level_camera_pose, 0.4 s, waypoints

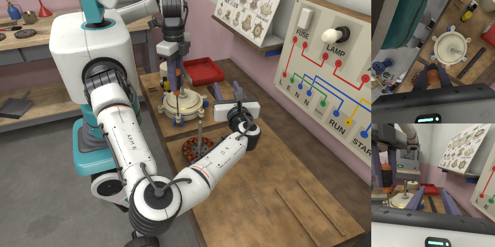R 128 440 675, -7 6 100, 100 -1 7, 55. L -43 444 696, 0 100 0, 49 0 87, 29. Base. Camera 649, -2 67 74, 100 2 0
R532610419493506600600499507055 L489611424500600500549500587029 B500500500

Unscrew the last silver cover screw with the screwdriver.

L489612425500600500483500599000
